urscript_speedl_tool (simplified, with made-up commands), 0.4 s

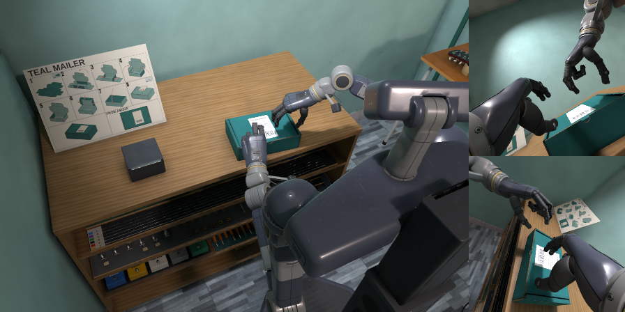R 192 879 933, -20 98 3, -98 -20 -7, 61, tips 15 9 124, 24 85 126, 6 85 125, -9 40 66, -21 39 59. L 85 875 859, -3 47 88, 6 88 -47, 50, tips 15 -14 124, 24 -79 125, 6 -79 125, -10 -40 66, -21 -39 60. Base. Camera 1839, 1 75 66, 100 -1 0

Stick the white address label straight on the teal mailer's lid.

right: speedl(in_tool([0.011, -0.118, -0.083, -0.43, -0.15, 0.49]), a=5)
right: rq_move(93)
right: set_thumb([0.000, 0.000, 0.000])
right: set_index([0.000, 0.000, 0.000])
right: set_middle([0.000, 0.000, 0.000])
right: set_ring([0.000, 0.000, 0.000])
right: set_little([0.000, 0.000, 0.000])
left: speedl(in_tool([-0.140, -0.041, -0.069, -0.47, -0.04, 0.09]), a=5)
left: rq_move(123)
left: set_thumb([0.000, 0.000, 0.000])
left: set_index([0.000, 0.000, 0.000])
left: set_middle([0.000, 0.000, 0.000])
left: set_ring([0.000, 0.000, 0.000])
left: set_little([0.000, 0.000, 0.000])
set_base([0.000, 0.000, 0.000])
